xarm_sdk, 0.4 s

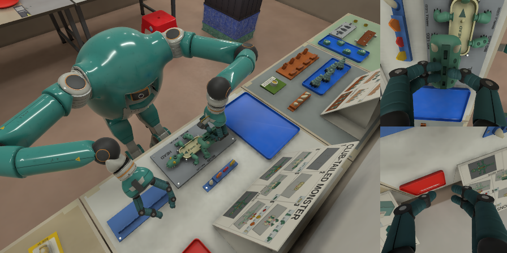R 611 -235 132, 74 19 -64, 3 95 31, 29, tips 0 -23 146, 12 23 146, -12 22 146. L 502 82 93, 3 0 -100, -100 1 -3, 9, tips 0 15 129, 12 -11 130, -12 -11 130. Base. Camera 795 -324 777, -44 42 -79, 67 74 3
right.set_servo_cartesian([611.3, -235.3, 132.3, 154.0, 44.4, 159.6])
right.set_gripper_position(193)
right.move_thumb(0.0, -23.1, 145.5)
right.move_index(11.5, 22.8, 146.2)
right.move_middle(-11.5, 22.2, 146.4)
left.set_servo_cartesian([501.9, 81.7, 93.1, -178.2, 0.0, -90.5])
left.set_gripper_position(61)
left.move_thumb(0.0, 14.8, 128.9)
left.move_index(11.5, -11.5, 130.4)
left.move_middle(-11.5, -11.4, 129.8)
base.move(0.0, 0.0, 0.0)

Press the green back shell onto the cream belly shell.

right.set_servo_cartesian([611.3, -235.3, 131.6, 154.1, 44.3, 159.7])
right.move_thumb(0.0, -23.3, 145.5)
right.move_index(11.5, 22.9, 146.2)
right.move_middle(-11.5, 22.3, 146.3)
left.set_servo_cartesian([468.5, 21.0, 74.3, -178.3, 0.1, -90.5])
left.set_gripper_position(0)
left.move_thumb(0.0, 12.6, 127.3)
left.move_index(11.5, -8.6, 128.9)
left.move_middle(-11.5, -8.9, 128.8)
